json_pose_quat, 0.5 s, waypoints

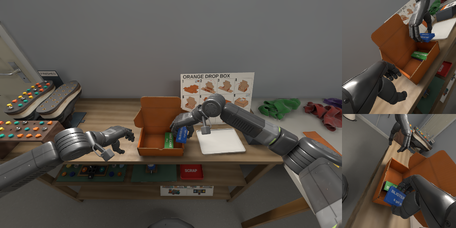R 469 -49 910, 3 -1 -100, 24 97 0, 43, tips 15 17 124, 21 74 125, 4 75 125, -12 76 122, -27 71 109. L 408 191 919, 12 -14 -98, -89 43 -17, 45, tips 15 -17 124, 21 -77 126, 4 -77 126, -12 -78 122, -28 -80 109. Base. Head 0 42. Camera 89 1 1407, 72 0 -69, 0 -100 0
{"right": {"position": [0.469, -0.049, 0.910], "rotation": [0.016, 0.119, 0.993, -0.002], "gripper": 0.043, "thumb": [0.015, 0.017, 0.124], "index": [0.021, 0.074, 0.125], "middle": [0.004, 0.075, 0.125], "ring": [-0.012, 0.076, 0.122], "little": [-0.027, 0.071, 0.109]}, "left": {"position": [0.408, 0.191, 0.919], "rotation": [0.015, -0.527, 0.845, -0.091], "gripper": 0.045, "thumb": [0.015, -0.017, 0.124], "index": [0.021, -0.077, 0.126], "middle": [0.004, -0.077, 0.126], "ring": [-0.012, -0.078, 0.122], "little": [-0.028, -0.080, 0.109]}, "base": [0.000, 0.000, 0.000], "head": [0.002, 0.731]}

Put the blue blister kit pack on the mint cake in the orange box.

{"right": {"position": [0.485, 0.013, 0.863], "rotation": [0.019, 0.000, 1.000, 0.000], "gripper": 0.028, "thumb": [0.015, 0.029, 0.122], "index": [0.021, 0.067, 0.124], "middle": [0.004, 0.072, 0.124], "ring": [-0.013, 0.074, 0.122]}, "left": {"position": [0.408, 0.192, 0.918], "thumb": [0.015, -0.016, 0.124]}}
